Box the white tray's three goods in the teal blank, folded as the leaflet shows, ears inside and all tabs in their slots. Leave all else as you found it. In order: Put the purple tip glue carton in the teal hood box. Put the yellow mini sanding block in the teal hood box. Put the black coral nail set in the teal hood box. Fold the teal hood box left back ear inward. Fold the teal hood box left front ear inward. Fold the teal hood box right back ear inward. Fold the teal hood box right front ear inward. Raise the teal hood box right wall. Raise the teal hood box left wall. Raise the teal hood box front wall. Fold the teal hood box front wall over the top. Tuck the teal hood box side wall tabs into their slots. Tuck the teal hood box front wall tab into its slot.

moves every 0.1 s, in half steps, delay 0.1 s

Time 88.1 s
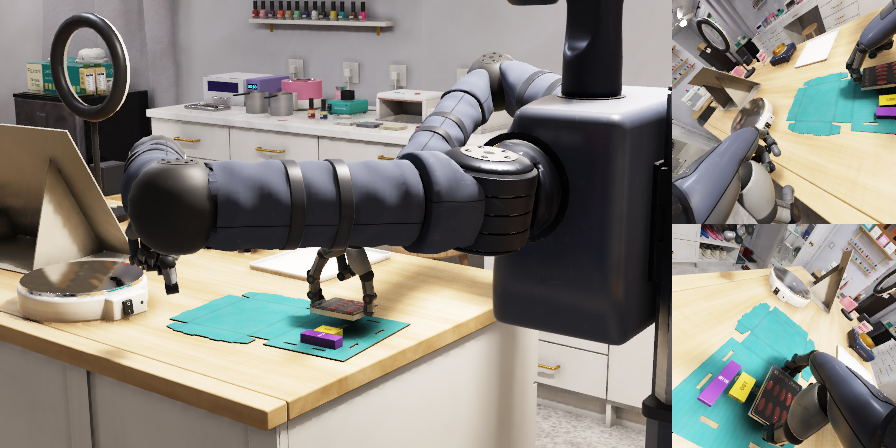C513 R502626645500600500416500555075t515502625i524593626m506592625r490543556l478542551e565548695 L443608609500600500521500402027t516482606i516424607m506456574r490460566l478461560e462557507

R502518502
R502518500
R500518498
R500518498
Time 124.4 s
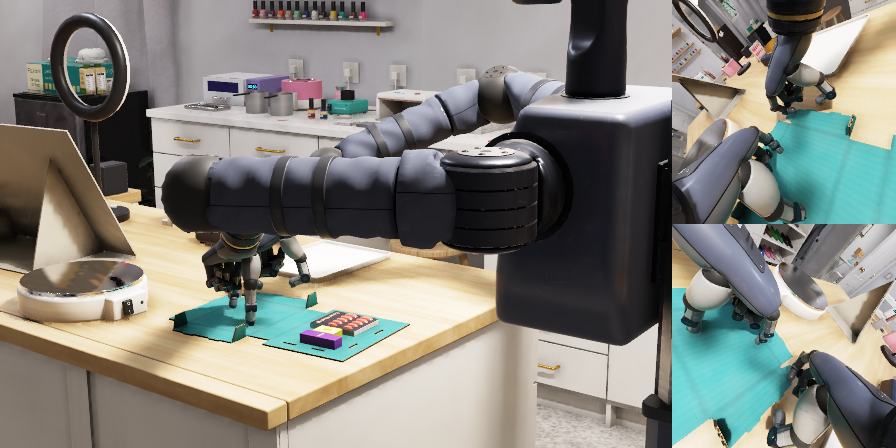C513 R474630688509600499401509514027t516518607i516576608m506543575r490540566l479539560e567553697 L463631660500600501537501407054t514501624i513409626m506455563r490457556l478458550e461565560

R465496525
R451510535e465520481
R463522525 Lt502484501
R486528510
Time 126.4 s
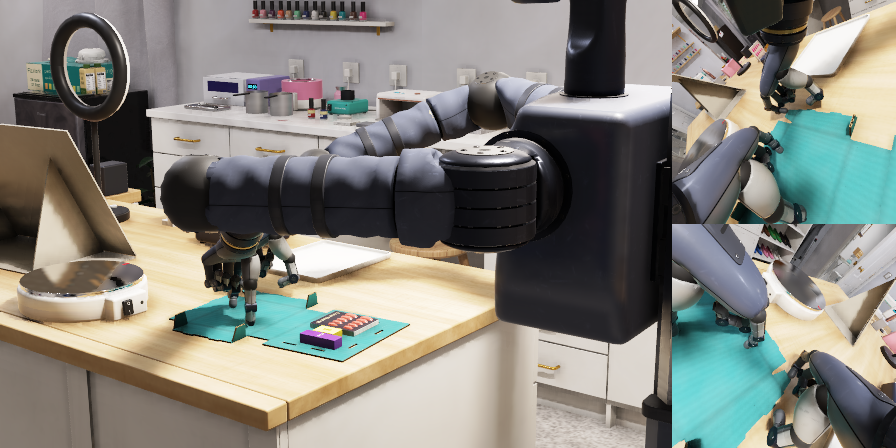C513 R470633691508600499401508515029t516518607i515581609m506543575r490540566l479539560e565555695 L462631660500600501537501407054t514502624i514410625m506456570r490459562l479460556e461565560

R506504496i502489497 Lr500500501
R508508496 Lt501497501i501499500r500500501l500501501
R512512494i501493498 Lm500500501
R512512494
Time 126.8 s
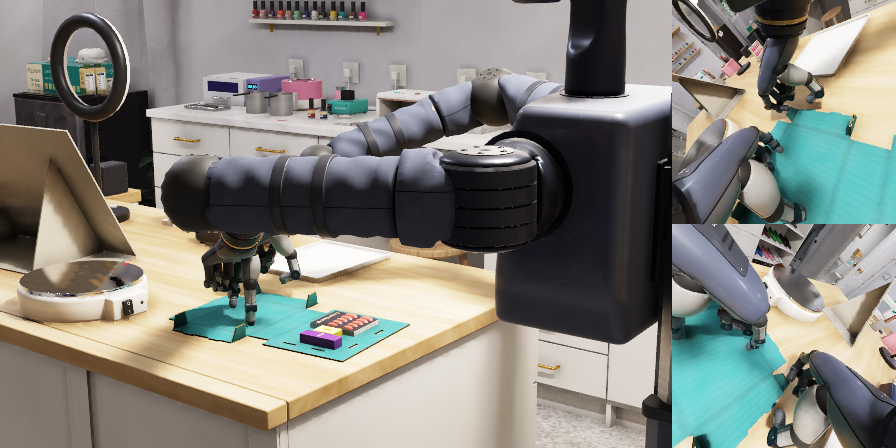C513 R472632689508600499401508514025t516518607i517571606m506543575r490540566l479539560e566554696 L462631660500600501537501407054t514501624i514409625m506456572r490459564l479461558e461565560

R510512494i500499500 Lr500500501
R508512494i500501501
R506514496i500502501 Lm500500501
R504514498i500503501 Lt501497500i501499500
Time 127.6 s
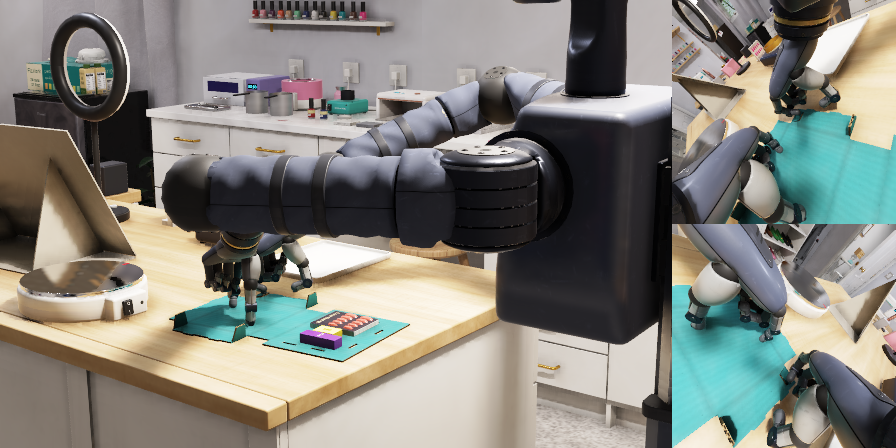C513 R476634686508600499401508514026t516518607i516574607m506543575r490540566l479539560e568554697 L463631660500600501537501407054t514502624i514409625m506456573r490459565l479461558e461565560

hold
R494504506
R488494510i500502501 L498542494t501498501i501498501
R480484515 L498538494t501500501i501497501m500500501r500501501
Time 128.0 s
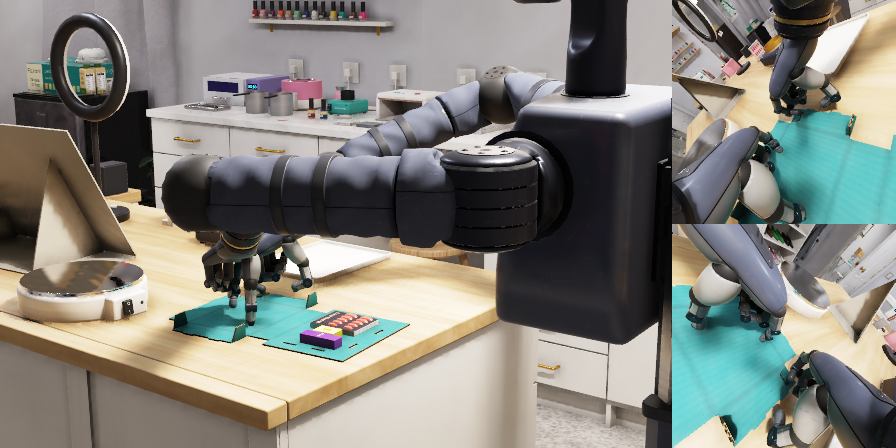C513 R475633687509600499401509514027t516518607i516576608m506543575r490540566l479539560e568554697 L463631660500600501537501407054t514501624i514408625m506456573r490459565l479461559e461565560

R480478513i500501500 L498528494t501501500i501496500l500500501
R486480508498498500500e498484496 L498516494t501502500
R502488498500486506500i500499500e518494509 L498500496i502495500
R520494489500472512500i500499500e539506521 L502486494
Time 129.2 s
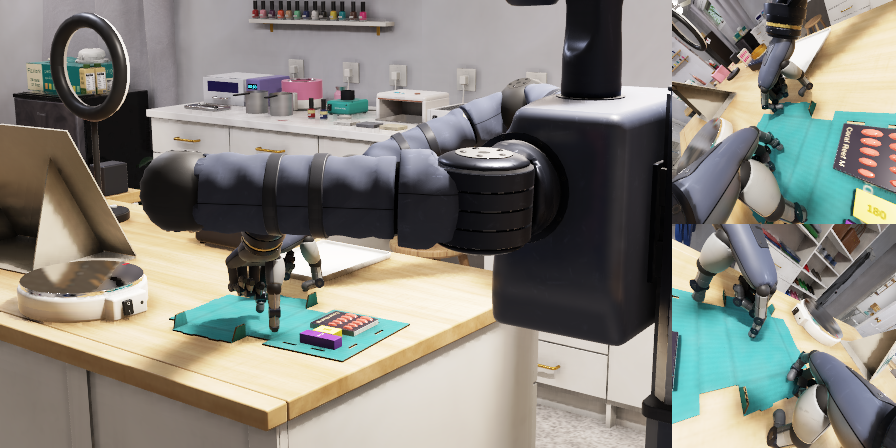C513 R480633683494600499402494480027t516518607i516576608m506543575r490540566l479539560e580559703 L473629646501600499529498404058t515503624i515404626m506456574r490460566l478461560e458561547

hold
hold
hold
R502498496
R504496494
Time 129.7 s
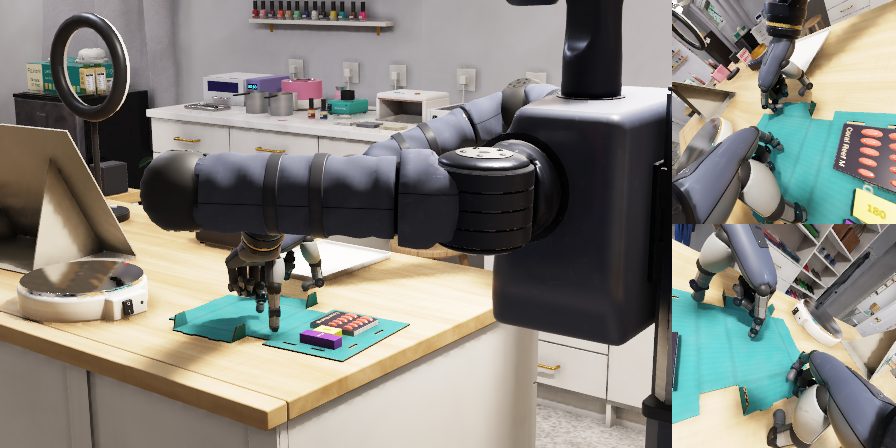C513 R480633683494600499402494480027t516518607i516576608m506543575r490540566l479539560e580559703 L473629646501600498529498404058t515503624i516404626m506456574r490460566l478461560e458561547

hold
hold
hold
R500512500 L500508500
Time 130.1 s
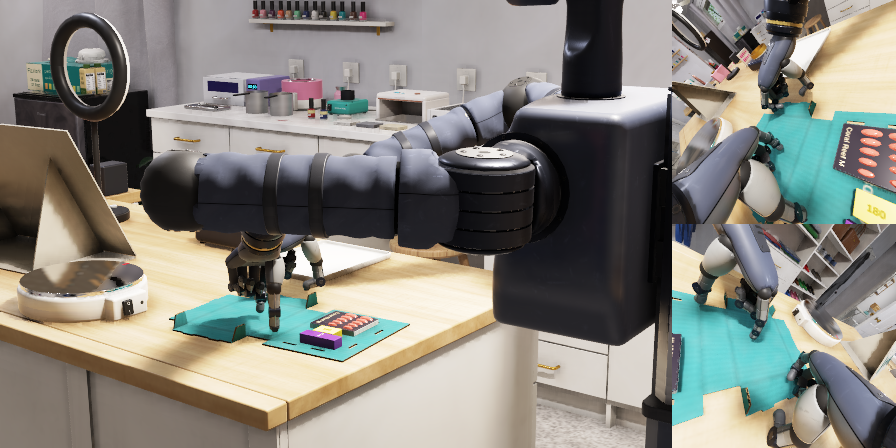C513 R480632683494600499402494480027t516518607i516576608m506543575r490540566l479539560e580559703 L473629646501600498529498404058t515503624i515404626m506456574r490460566l478461560e458561547

R500522500 L500518500
R500524500 L500526500
R500522498 L500528500
R496514494 L500538498i500499500
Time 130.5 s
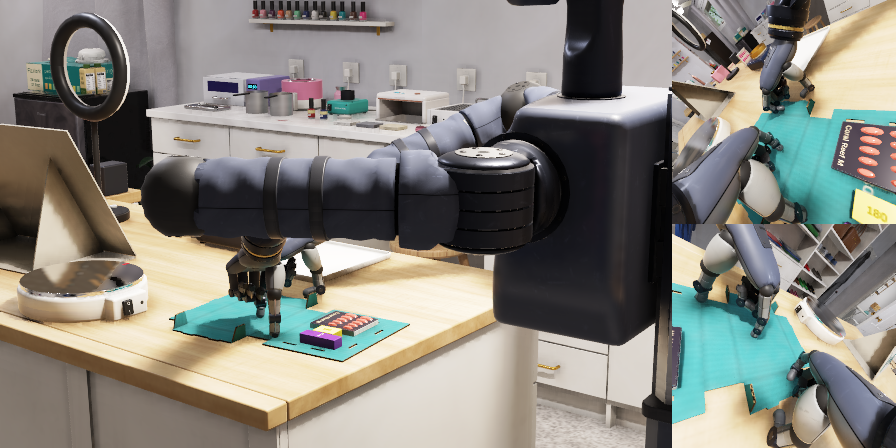C513 R480636682494600499402494480027t516518607i516576607m506543575r490540566l479539560e579561703 L473631646500600501529501404057t515503624i515405626m506456574r490460566l478461560e458564547

R492510490 L500548498
R488510488e482492493 L498552496i501498500
R486508490e482490493 Lt502498501i502497500
R486502492e490494496 Lt503497501i503496500
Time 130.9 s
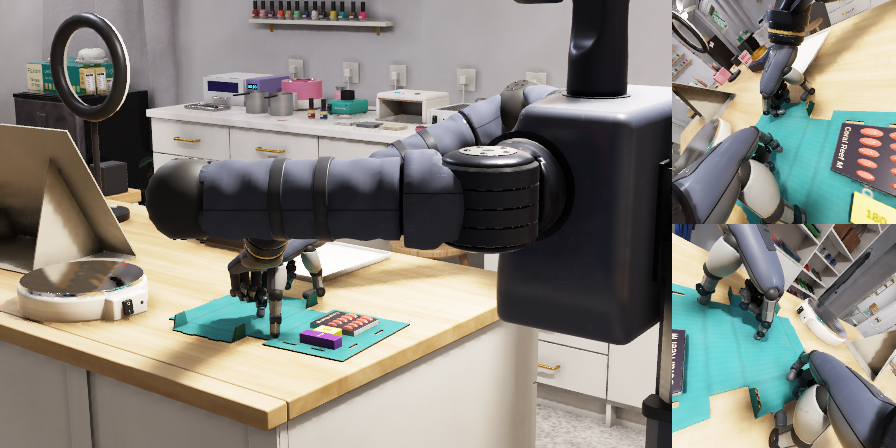C513 R480636681494600499402494480028t513516607i516576608m506543575r490540566l479539560e577560702 L474631647500600501529501404058t513505624i513407626m506456574r490460566l478461560e458564548

R488496494i500501500e494496498 Lt503496501i503495499
R488490494e500496500 Li503494499
R488486494t504501500i501497499m500500499r500500499e500492500 Lt504495501i504494499
R488486494t504505500i501494499m500500497r500500497l500500498e494490498 Li504493499
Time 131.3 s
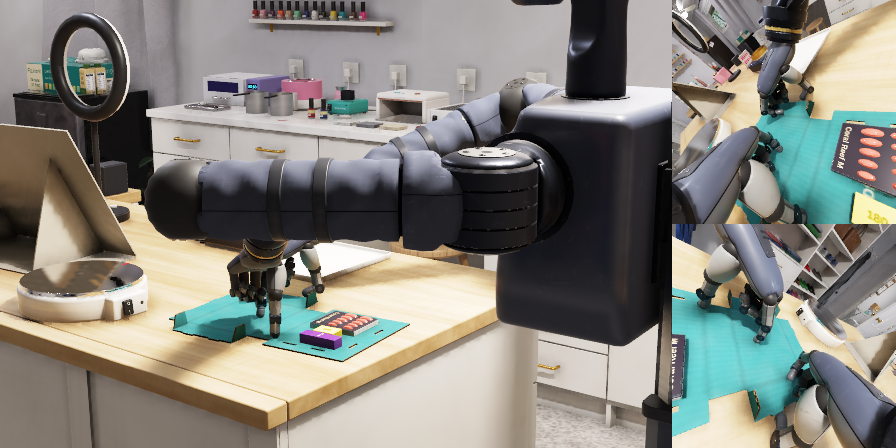C513 R480633680494600499402494480028t512516608i517575607m506544574r490540566l479539560e578559702 L474631647500600501529501404058t514505624i514407625m506456574r490460566l478461560e458564547

R486486492t504508499i501492498l501500497 Lt504494501
R484486490t504502498i499503500m500500501r500500501l500500501 Li504492500
R482484487t505503498l500500502 Lt504494501
R480486485t506503497
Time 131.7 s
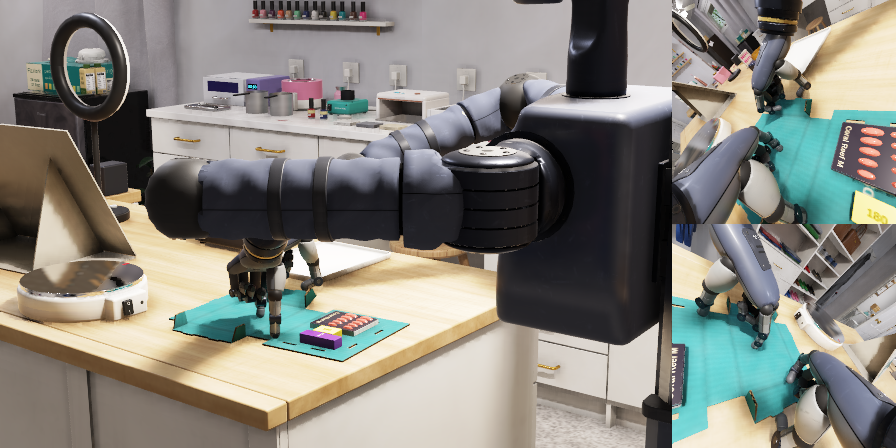C513 R479630679494600499402494480028t511516608i516575607m506543574r490540566l479539559e577557702 L474631646500600501529501404058t514504624i515405626m506456574r490460566l478461560e458564547

R481492483t507503498i500502501 Lt504494502i503493499
R479494481498500502500t507503498 Lt505493502
R477500477498500504500t507502498 Lt505492502i502498500
R479506479498500504500 Lt503491501i500505501
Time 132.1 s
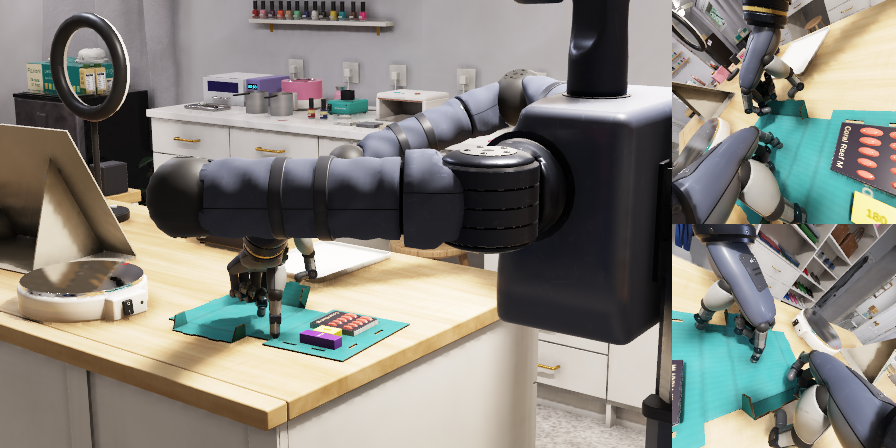C513 R476626675492600498402492480025t518520605i516577608m506544574r490540566l478539560e575555701 L474631646500600500529500404060t514503624i516400625m506456574r490460566l478461560e458564548

R481512481498500504500 Lt502485501i500514502m500500497r500499498l501499498
R483514483t502498500 Lt502476501i500524502r500500497
R484516486500500504500t501497501 Lt502473501i500526502m500500497r500500497l501500497
R486516488t500496501 Lt503475501i501524502m500500497r500500497l500500497
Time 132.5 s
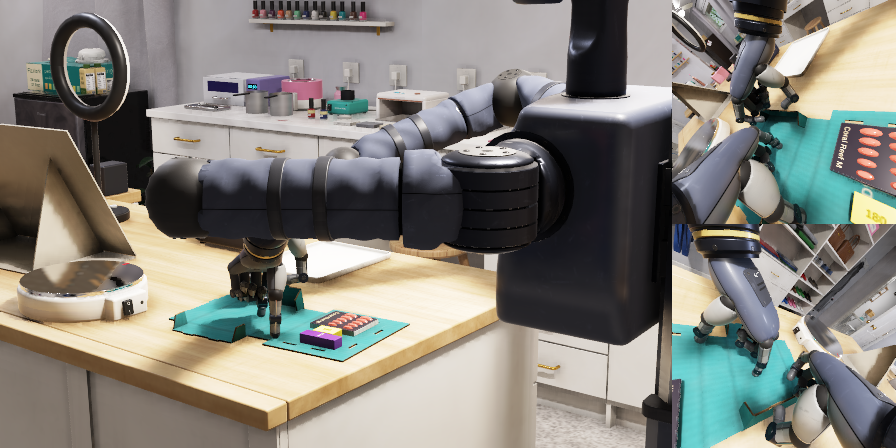C513 R473626671488599498403488480025t518520605i516577608m506544574r490540566l478539560e573555700 L474631647500600500528500404060t512504624i514402625m506456571r490460563l479461557e458564548

R488516490498500502500 Lt503476501i501522502m500500497r500500497
R488518494t501496501 Lm500500497r500500497l500500498
Rt502497501 Lm500500497r500500497l501499498
Rt502497501 Lt504477501i502521502m500500497l501499498
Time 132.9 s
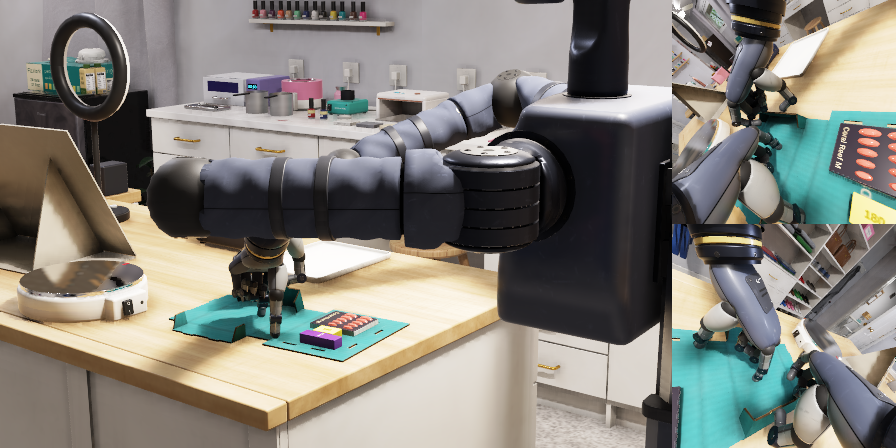C513 R473626670487599498403487480027t516518606i516577608m506544574r490540566l478539560e573556700 L474631647500600500528500404060t512504624i514402625m506456567r490460559l479460554e458564548

Lt504478501i502520502m500500497r500499498l500499498
R492520500 Lt504479502
R496506506500500498500 L494546494t503484502i501515502m500500501r500500501l500501500
R502492514500500496500e508484502 L494540492t503494502i501506502m500500506r500501504l501501504
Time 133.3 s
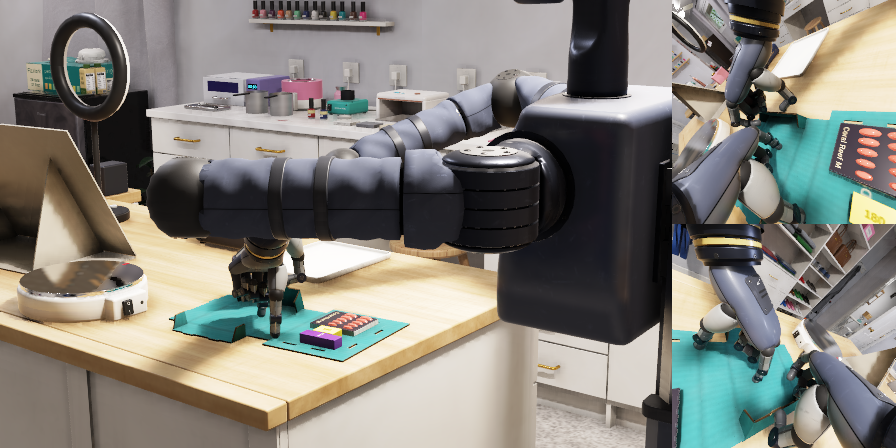C513 R473626670488599498403488479028t516517607i516577608m506544574r490540566l478539560e573555700 L474631647500600500528500404060t512504624i514402625m506456565r491459558l479459553e458564548

R511486532500500492500t503498500 L494530492t503500501i501500501m500499507l500501503
R521486543502500490500t501499500 L496518492t503501500i501500500m500500506r499499505l500501502
R515492530502500492500t499501500 L496496494m500500505r499499504l500500502
Rt498502500 L496476496t502497501i500504501m500501502l500500504
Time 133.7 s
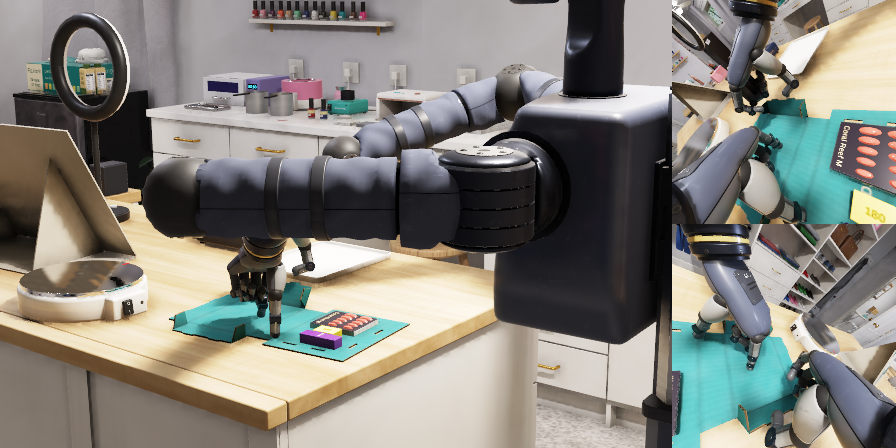C513 R476623677495600499402494479029t518516607i516577608m506544574r490540566l478539560e576553701 L473630646501600498529498404061t515504624i515401625m506456574r490459564l479461557e458563547

L498476498t500490501i500511502m500500498r500500499l500500501
R500500498 L502488498t500501500i499500500m500500501r500501501l500500502
Li500496499
Lm500500502r500500502
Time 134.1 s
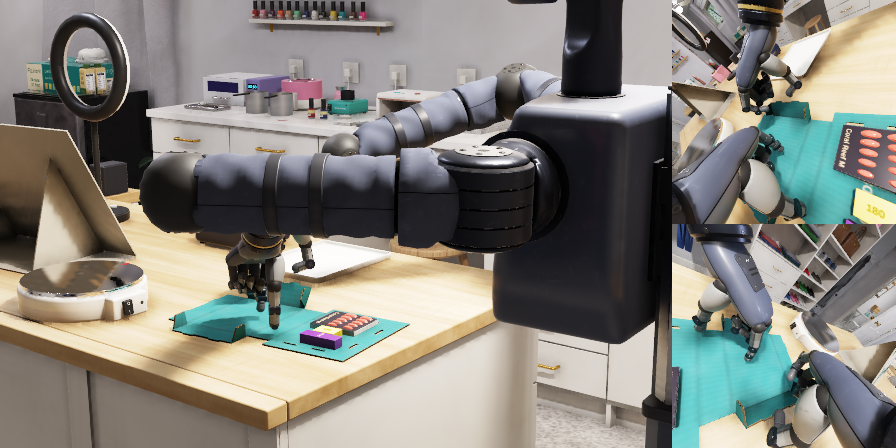C513 R476623677495600499402494479028t517517607i516577608m506544574r490540566l478539560e576553701 L474628646501600498529498404059t515503625i515402626m506456574r490460566l478461559e458561547

hold
L498502500
R502494492500502500500t499494506i499508509 L494484498t500493500i500508500
R507480482500504498500t499489514i499516518 L486454494t500490496i500511495e498472484
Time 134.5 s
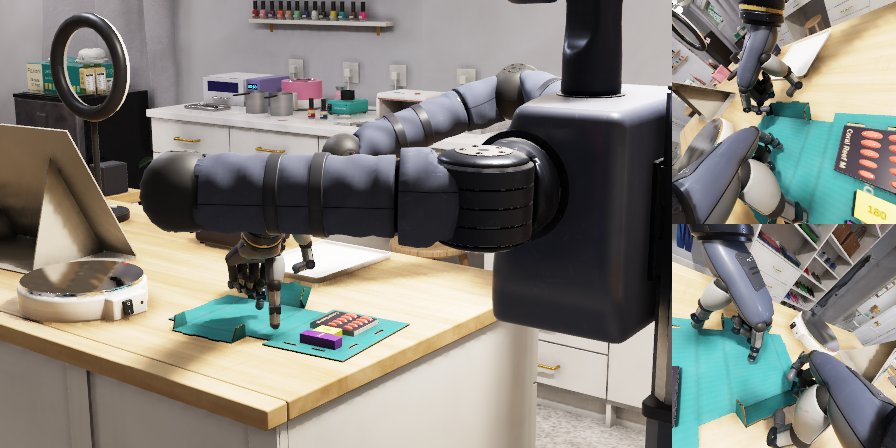C513 R477622676495600499402495480034t516514611i515582615m506544574r490540566l478539560e576552701 L472625646501600498529498404053t515500625i515407626m506456575r490460566l478461560e458561546

R511476462500506496500t498484516 L464448485504504502500t500490493i500510493e497470468
R518486441502508494500t499489510i500506506 L435472474506508502500t500490486i501511483e496490448
R518500433502508492500t502495504i500501501 L415496467508510500500t501490485i501510486e496508442
R516512436500508490500t501499501 L413510467508510502500t500494496i500502500e498516446
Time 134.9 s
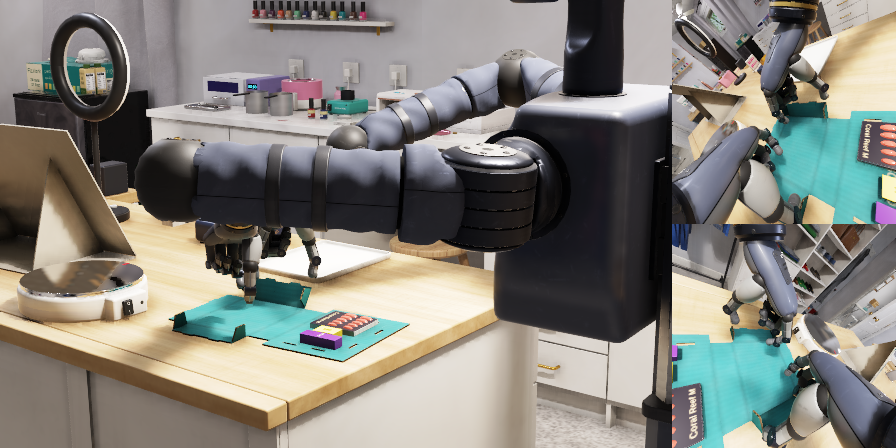C513 R480619665499600500401499485052t516501625i515593626m506544574r490540566l478539560e574545699 L460619641500600502524502403033t516487611i516422610m506456575r490460566l478461560e457558537

R511528454500506494500t500499500 L433534476506506502500t500488495i500509498m500500497r500500498l501500498e499522466
R509548478 L466564487t499499500i500501498m500500499r500500499l501500500e498530490
R504544494 L488562498502502500500t500492497i501510493m500500498r500500498l500500499
R502524498t499500500 L498532502t500503498i500497498m500500502r500500501l500500501
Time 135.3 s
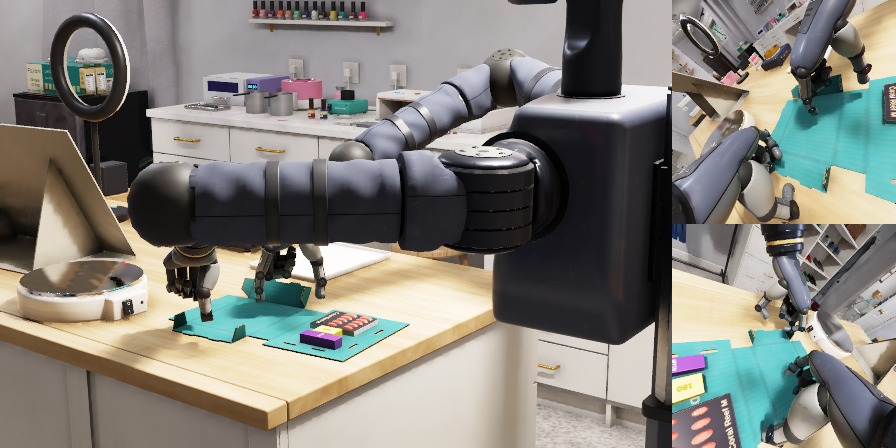C513 R482628659501600500401501488053t515500625i515594626m506544574r490540566l478539560e571548698 L451630638499600506520506402021t516479608i517429607m506456573r490460565l479461559e457563533

hold
hold
L502500498
hold
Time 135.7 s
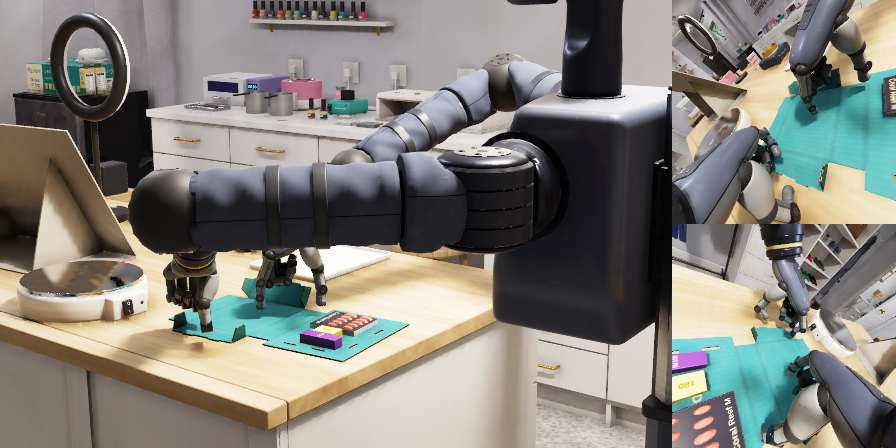C513 R482628659501600500401501488053t515500625i515594626m506544574r490540566l478539560e571548698 L451630637499600506520506402027t516482607i516424608m506456575r490460566l479461560e457564533

R500500502
R500500502
hold
hold
R500510500 L500516500
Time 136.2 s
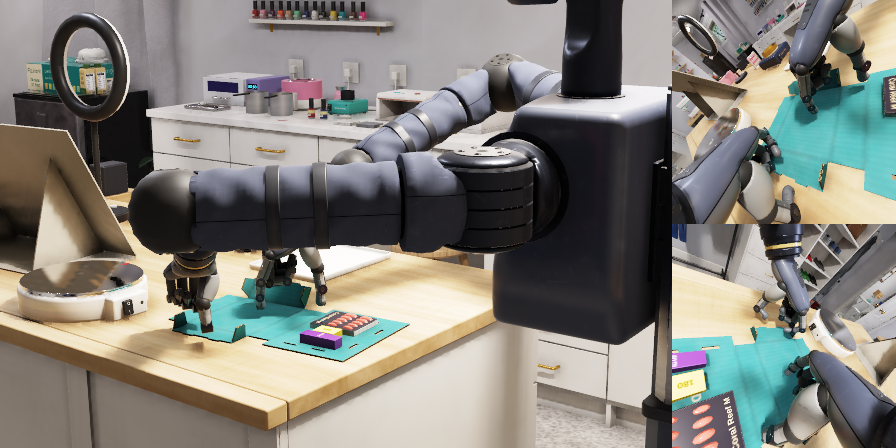C513 R482628659501600500401501488053t515500625i515594626m506544574r490540566l478539560e571548698 L451631637499600506520506402027t516483607i516424608m506456575r490460566l479461560e457564533

R500520500e490504496 L500532500
R500528500e492508498 L502534500
R500530500 L502524502
R502538500 L504512506
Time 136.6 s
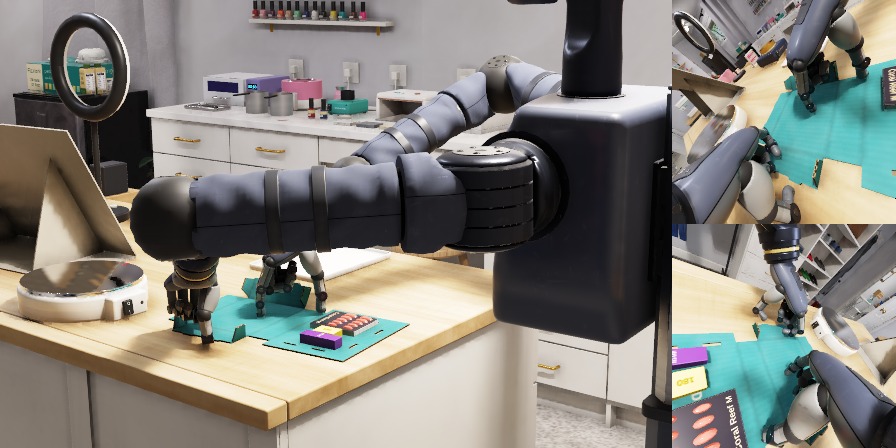C513 R481631659500600500401500488053t515500625i514593626m506544574r490540566l478539560e570550698 L451636638499600506520506402027t516483607i516424607m506456575r490460566l479461560e457567534

R502548502i501500500 L508512512
R504550504t501507501i501495501m500500499r500500499l501500499 L506510516
R506550504500500494500t502513501i502490501m500500497r500500497l501500497 L504508516t502500500
Rt502514501i502490501 L502504516i500499501
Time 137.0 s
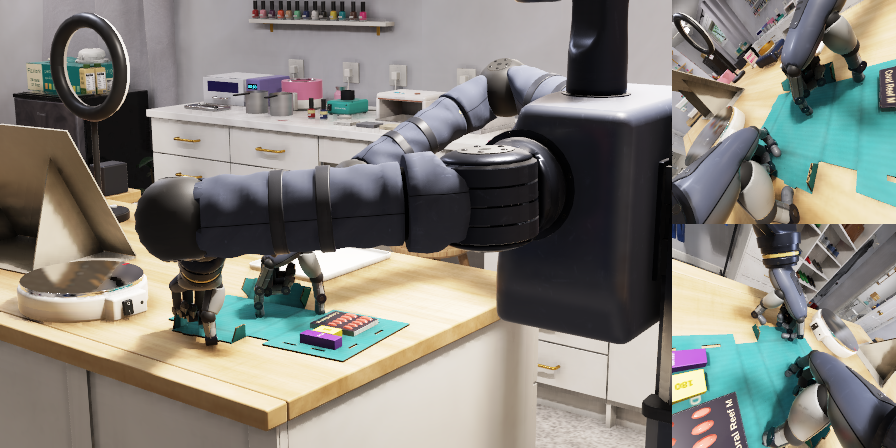C513 R481631658499600501401499488054t513498624i513591626m506544574r490540566l479539559e569551697 L453636639498600506520506402028t514483607i516424607m506456575r490460566l479461560e457567536

Rm500500497r500500497l501500497 L502496514
Rt502513501i502492501m500500497r500500497 L502490514t504500500i500501500
Rt502512501i502493500m500500497r500500497l500500498 L502486514t503497500i500504499m500500499r500500499l500500499
Rt502510501i502495500m500500497r500500497l500500498 L502486514t503494499i501507498m500500497r500500497l500500497
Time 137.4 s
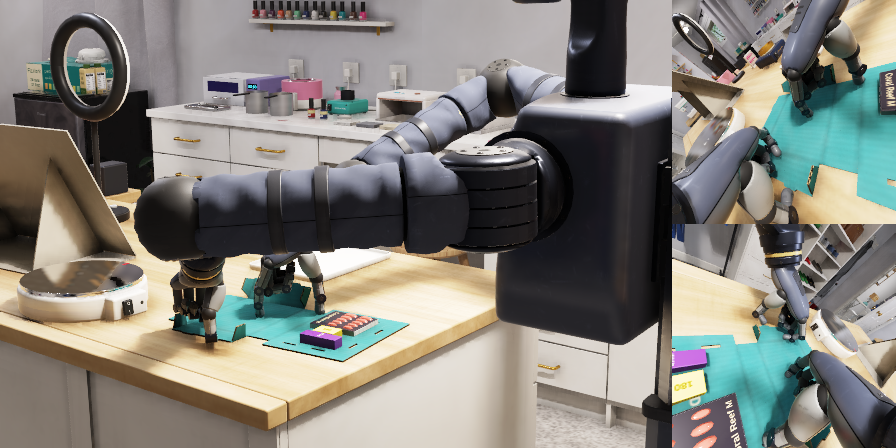C513 R481631658499600501401499488055t513497624i513590625m506544569r490540561l479540555e569551698 L453634639498600506520506402029t513485608i516425608m506456574r490460566l479461559e457566536

R508550506t502509501i502497501m500500497l500500498 L504486516t504492499i501507498l501500497
Rt502508501i502498501r500501499l500501499 L505484518t504497498i499496501m500500501r500500501l501500501
Rt502507501i502499501m501500500r499502500l500501500 L505482520t505497497l500500502
Rt502506501i502500501m500500502r499501502l500500502 L507486524t506497497i499494501
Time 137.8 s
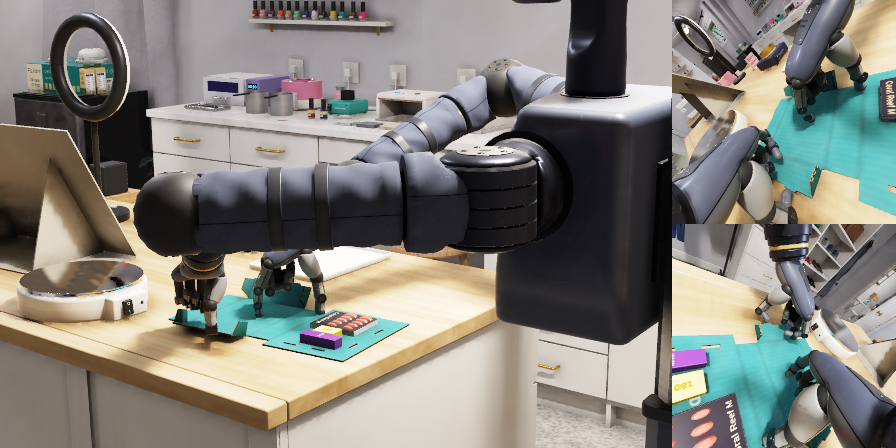C513 R481631658499600501401499488055t513497624i513591625m506544566r490541559l479540554e569551698 L454630640498600506520506402028t512484608i516425608m506456574r490460565l479461559e457565537

Rm500500503 L509490526t507497497r500500501l500500501
Rt502505501i502501500m500500503r500500503l500499502 L511494528502498500500t507497498
Rm500500503l500499502 L511500530504498500500
Rr500500502 L511508528
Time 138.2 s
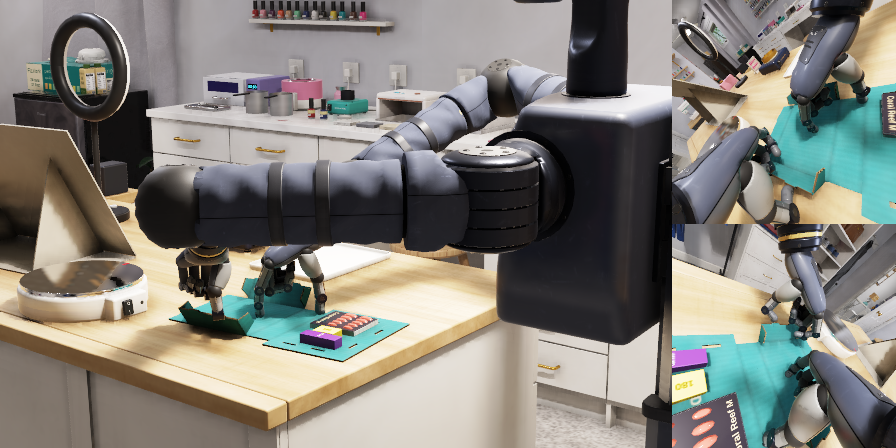C513 R481631658499600501401499488055t513498624i513591625m506544570r490541562l478539556e569551697 L456626644498600508521508402025t517480605i516424608m506456574r490460566l479461560e457564539

Rt502504501m500500502 L509512526504500500500e501504518
Rl501500501 L507514524504500500500t502502500e500504512
Rr500500501 L507516520504500500500t501503501e502508512
Rm500500501 L505516518504500500500t499504501e502512510
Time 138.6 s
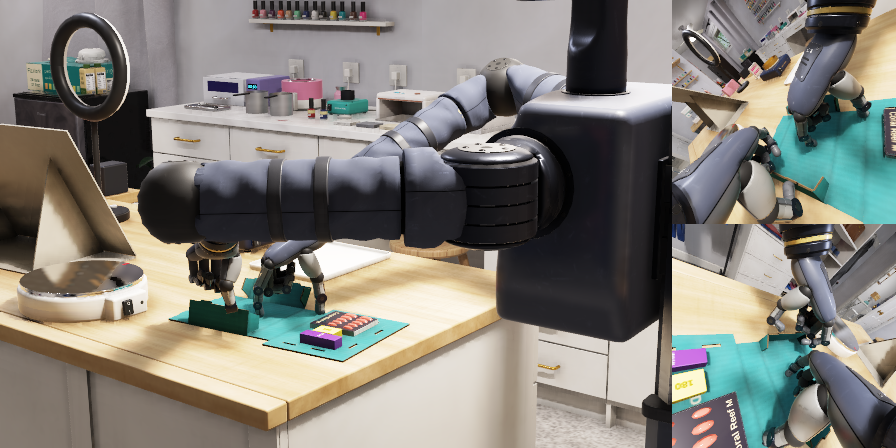C513 R481631658499600501401499488055t513498624i514592625m506544572r490541564l479539558e569551697 L459626648497599511520511403024t519479605i516424608m506456574r490460566l479461560e458564542

L504518516e500508508
Lt500503501
Ri502501501 L500522512t501503501
Lt502504501
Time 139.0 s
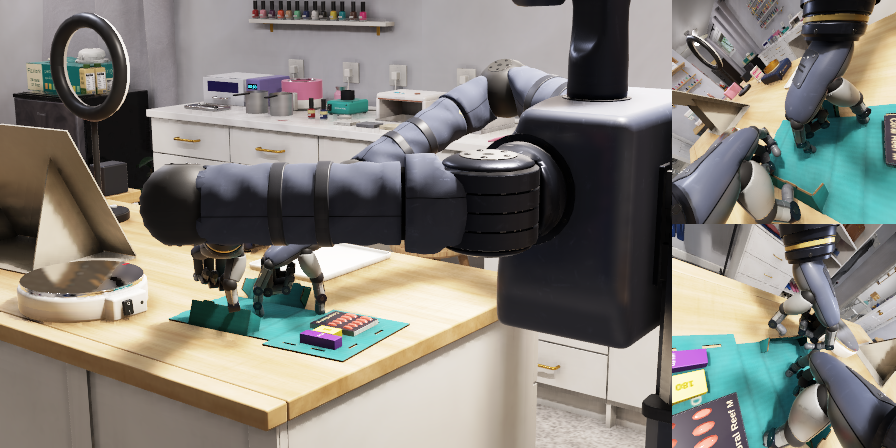C513 R481631658500600501401500488055t512498624i513592625m506544573r490541564l479539558e569551697 L460626649497599512520513403027t516481606i516424608m506456574r490460566l479461560e458564543

hold
Rr500500501l500500501 L498520506
R506546506t503502501 L494508500
R506542506t503501500i502503500m500500501 L486494494496498498500
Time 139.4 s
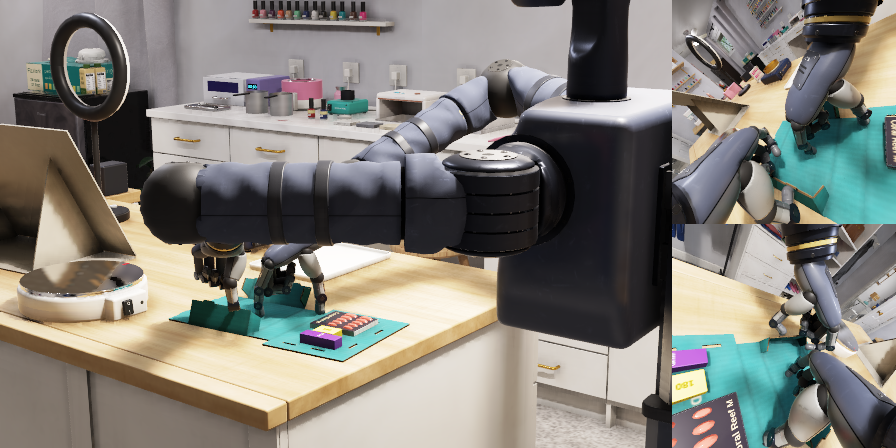C513 R481631658499600501401499488054t513498624i514592625m506544573r490541565l479539559e569551697 L460625649497599512520512403028t516483607i516424608m506456574r490460566l479461560e458564543

R506530506t502500500i502504500r500500501l500500501 L475486477492498498500
R508518504m500500501 L467486469488498498500
R504500502i501504500e500490500 L472490505484488496500t499499500
R500484498t501498500e496478496 L478494553482476493500
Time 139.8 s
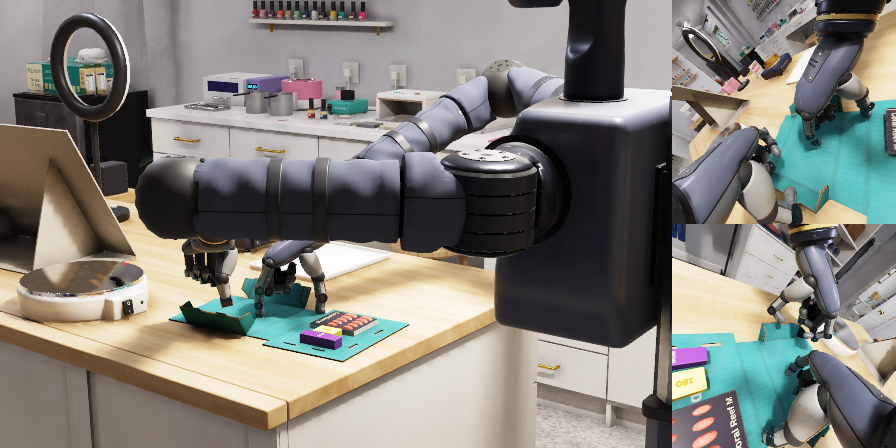C513 R482631659500600500401500488055t515499624i515595625m506543574r490541566l478539560e570550698 L455623645499600505522505403029t518484607i516424608m506456574r490460566l479461560e458560542

R489482480 L486494578480470493500t499498500
R481494463i500499500 L488492578482470493500
R485500470 L480498569488472496500
L470514561494476500500
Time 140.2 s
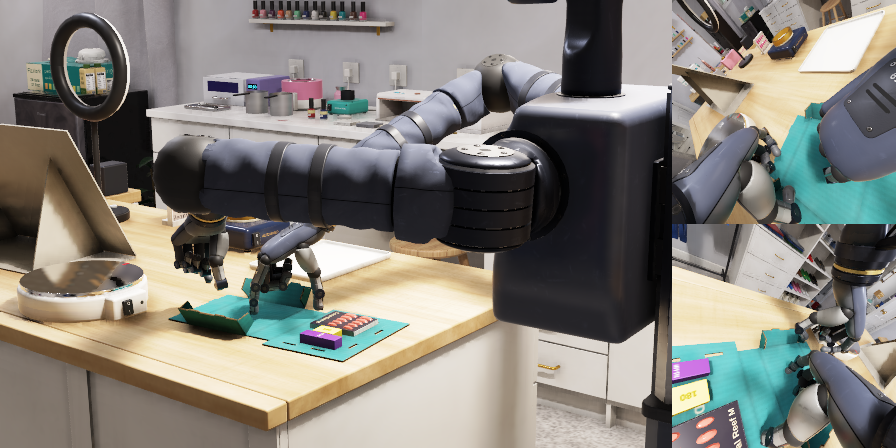C513 R479629653502600500401502488057t515497624i516596625m506543574r490541566l478539560e565549695 L451622662506599491545489411028t516482607i516424608m506456574r490460566l479461560e463559564

R498500498 L467544547500482504500
R500500500 L473564531506490504500e515532532
Re500498500 L484548512506496504500e504522512
L492516502
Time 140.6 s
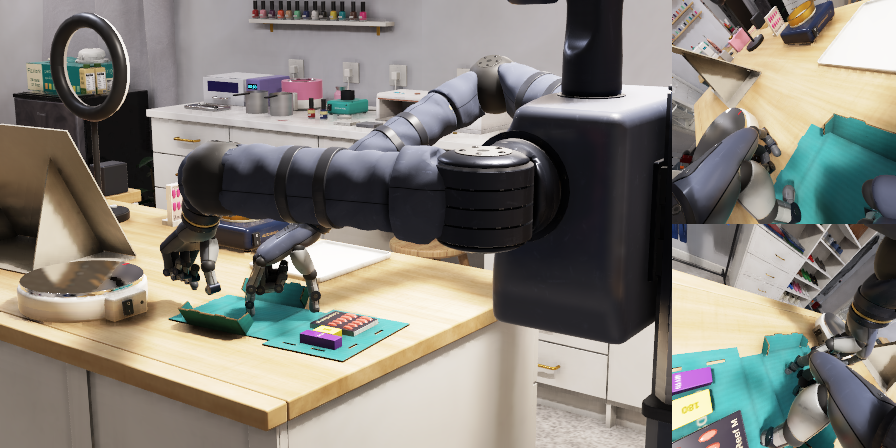C513 R479629653502600500401502488057t516497624i515596625m506543574r490541566l478539560e565549695 L445631669505600492552491415027t516482607i516424608m506456574r490460566l479461560e467564573

hold
hold
hold
hold
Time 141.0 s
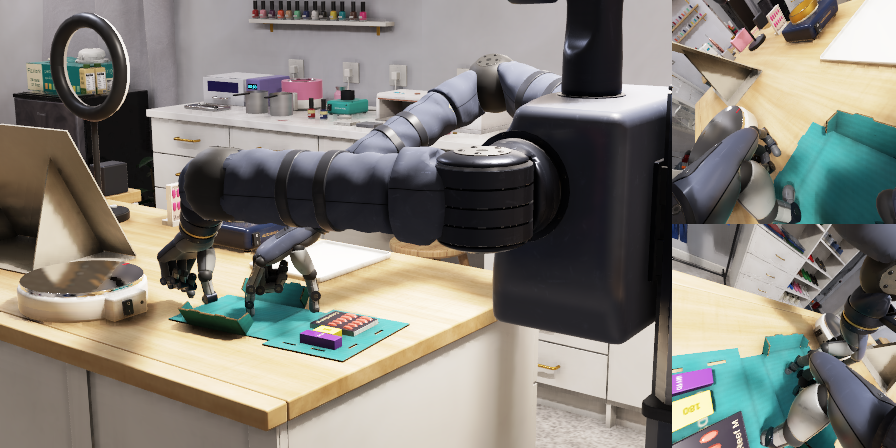C513 R479629653502600500401502488057t516497624i515596625m506543574r490541566l478539560e565548695 L445632669504600493553492415027t516482607i516424608m506456574r490460566l479461560e467565573

hold
L500500500
hold
hold
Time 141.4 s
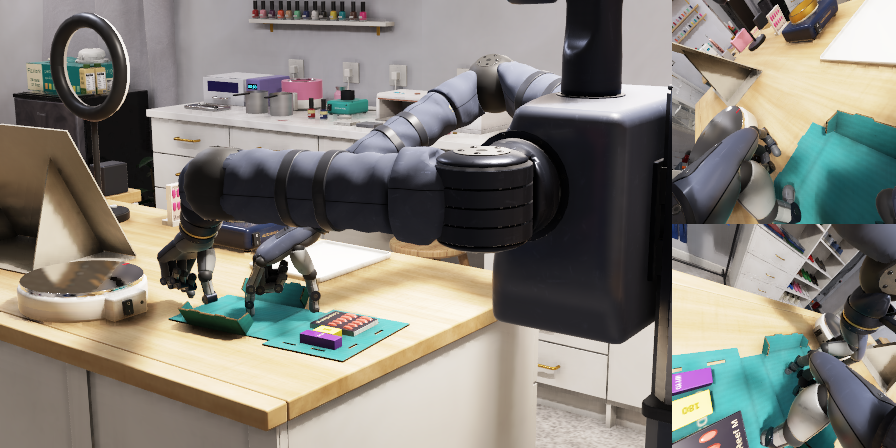C513 R479629653502600500401502488057t516497624i515596625m506543574r490541566l478539560e565548695 L445631669504600493553492415027t516482607i516424608m506456574r490460566l479461560e467565573

hold
hold
R502508500 L500510498
R502516500 L500522498
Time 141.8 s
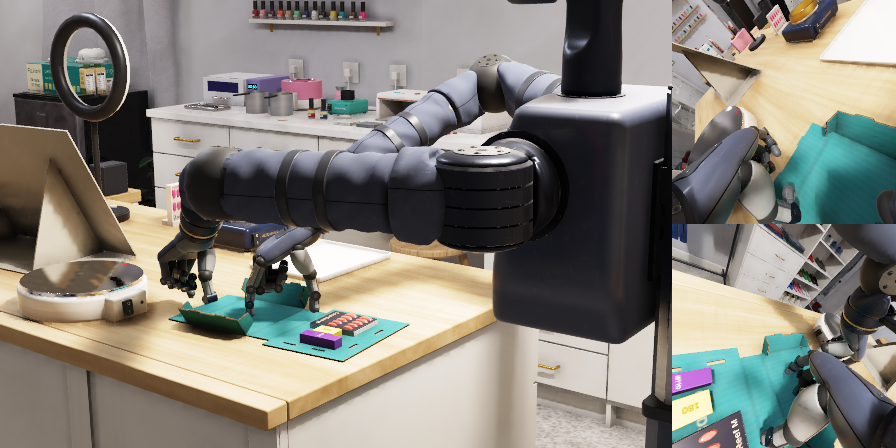C513 R479629653502600500401502488057t516497624i515596625m506543574r490541566l478539560e565549695 L445632669504600493553492415027t516482607i516424608m506456574r490460566l479461560e467565573

R500526500 L500526500
R500532500 L502522500
R502538500i500501500 L506512496
R502550500 L510510492
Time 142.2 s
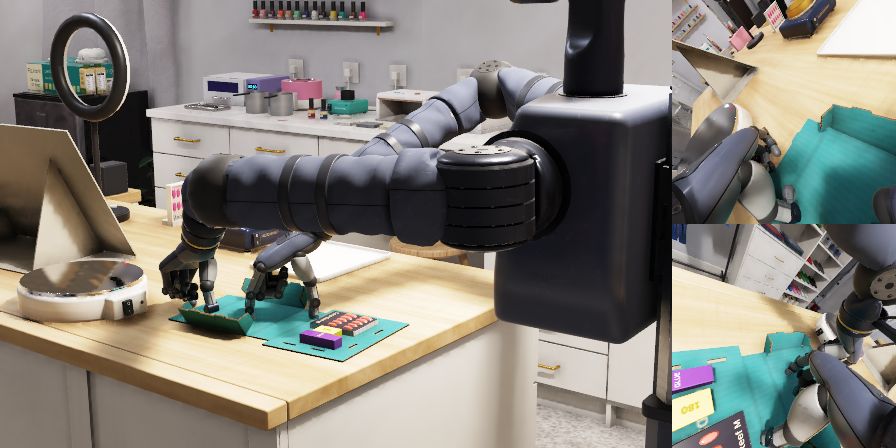C513 R478631653499600500401499488057t515496624i514594625m506543574r490541566l478539560e565551695 L446636668504600494553493415028t516482607i516423607m506456574r490460566l479461560e467567573

R504552502t500501501 L510508490
Ri501504500 L512508490
Rt501503501 L512506492i501505500
Ri502506500 L510504496
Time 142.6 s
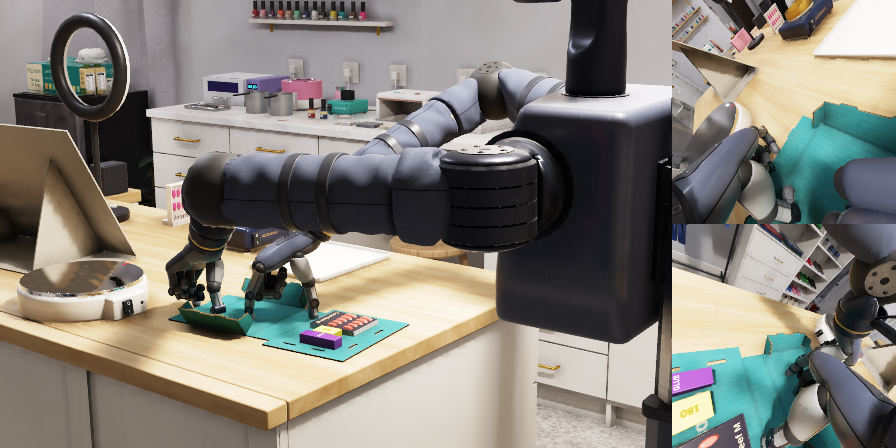C513 R478631652499600500401499488057t514495624i514592626m506543574r490541566l478539560e565552695 L448635666503600494553493416032t516482607i515415609m506456574r490460566l479461560e465566571

L508504498i502512499
Rt502504501i503507500 L506500500i502514497
Rt502505501i503508499 L504498502i503517496
L502498504i503519495
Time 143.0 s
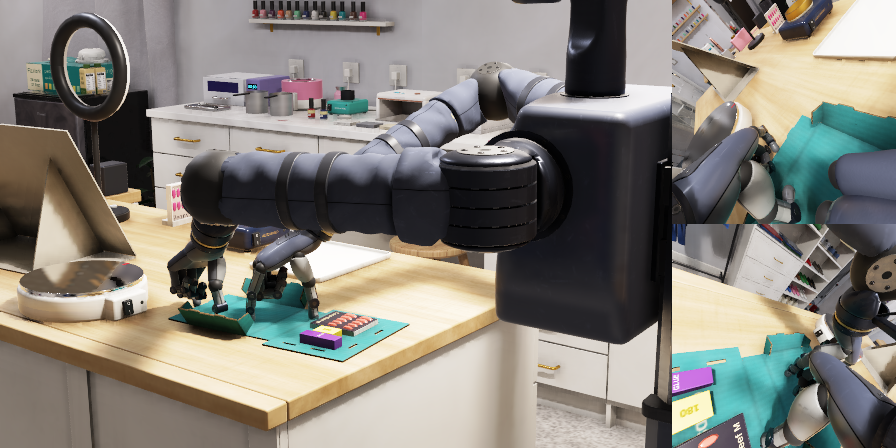C513 R478631653498600500401498488057t515496624i515592627m506543574r490541566l478539560e565552695 L449634666503600494554493416032t516482607i515414610m506456574r490460566l479461560e465565570

Rt500506501i501503499 L490504510i504520494
Rt500511501i501495500m500500498r500500498l501500498 L479510517i504521494
Rt501516501i501490501m500500497r500500497 L484516514i503518494
Rt501513501i501493501m500500497r500500497l501500497 L492518506
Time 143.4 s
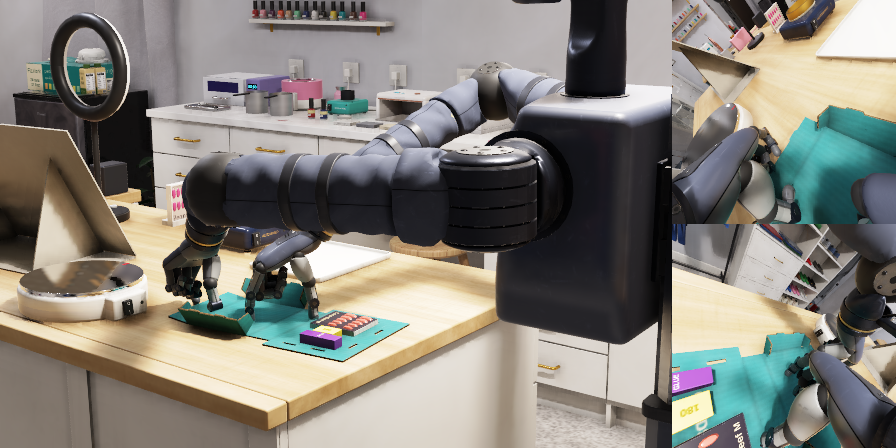C513 R478631653499600500401499488057t514496624i514593626m506544572r490541564l479539558e565552695 L446635668504600493553492416026t516482607i517426607m506456574r490460566l479461560e467567573

Rt501510502i501495501m500500497r500500497 L500516498
Rt501508501i501497500m500500497r500500497l501500497 L506510494e496490492
Rt501507501i501499500m500500497r500500497 L512508490i502509497
Rt500506501i501500500r500501499l500501499 L518506487i502510497
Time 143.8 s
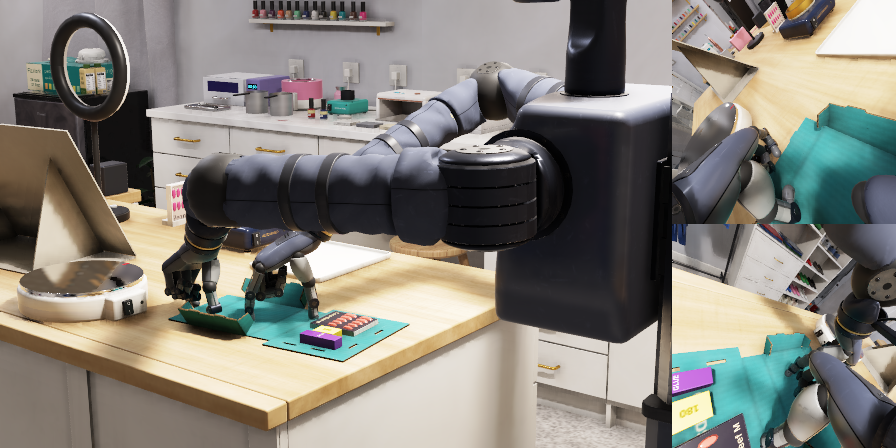C513 R478631652499600500401499487058t514495624i514592625m506544568r490541561l479539555e565552695 L446636668503600494553493416027t516482607i516424607m506456574r490460566l479461560e466566572

Ri501501501m500500501 L518506487
Rt500505501m500500502r500500502l500500501 L516506490
Rt501505501i501502500m500500503l500500502 L514504494i503518495
Ri501503500r500500502 L512502496i504520494
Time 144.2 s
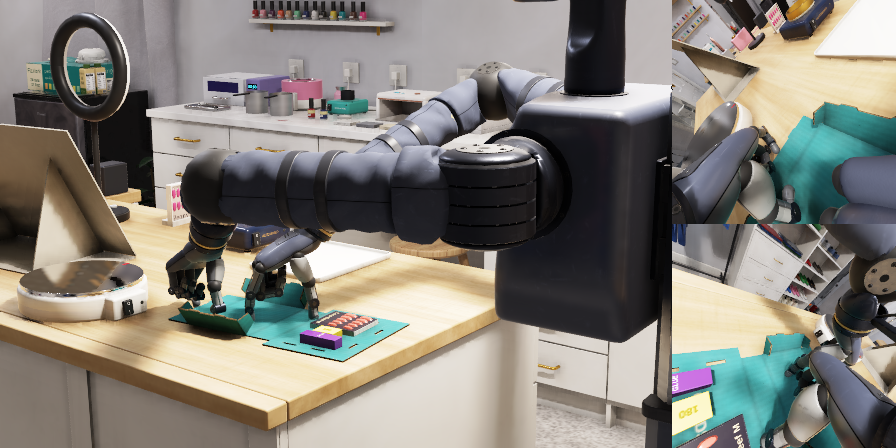C513 R478631652498600500401498487058t514494624i514591626m506544570r490541562l479540556e565552695 L448635666503600494554493416031t516482607i515416609m506456574r490460566l479461560e465565571

Rm500500502r500500502l500500502 L510500496i504522493
L510498498i504523492
Rt500505501m500500501 L510498498i505524491
Rm500500501r500500501 L508496500i505524490
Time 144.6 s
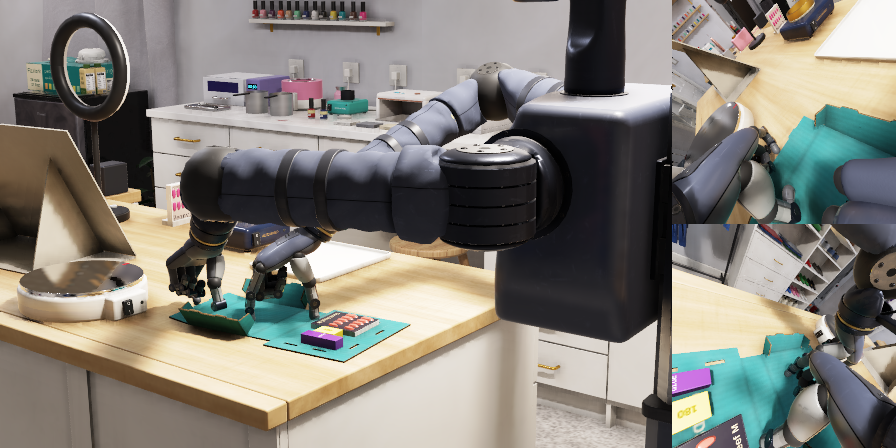C513 R478631652498600500401498487059t515494624i515591626m506543572r490541564l479540558e565552695 L448633666503600494554493416030t516482607i515418609m506456574r490460566l479461560e465564570

L510494498i505524490
Rt500505501l500500501 L510492498i505524490
L512494496i504523490
L512498494494506496500i503520492
